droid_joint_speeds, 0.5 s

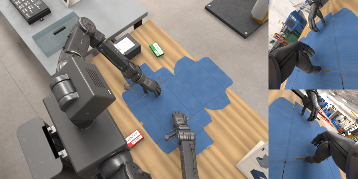R joints 32 40 -70 103 49 -33 -7, 427 -37 823, 9 15 -99, 45 88 17, 45, tips 12 11 104, 18 68 105, 3 68 105, -10 68 102, -23 70 92. L joints 61 59 -111 109 10 -11 52, 410 159 823, 11 -14 -98, -59 79 -17, 44, tips 13 -11 105, 18 -68 106, 3 -68 105, -10 -68 102, -23 -70 92. Torso joints 801. Base. Camera 84 -303 2034, 19 40 -90, 86 -51 -4

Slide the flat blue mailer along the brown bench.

[0.00, -0.01, 0.00, -0.01, 0.00, 0.00, 0.00, 0.45, 0.000, 0.000, 0.000, 0.000, 0.000, 0.000, 0.000, 0.000, 0.000, 0.000, 0.000, 0.000, 0.000, 0.000, 0.000, -0.01, -0.01, 0.00, -0.02, 0.01, 0.01, -0.01, 0.46, 0.000, 0.000, 0.000, 0.000, 0.000, 0.000, 0.000, 0.000, 0.000, 0.000, 0.000, 0.000, 0.000, 0.000, 0.000, 0.000, 0.000, 0.000, 0.000]
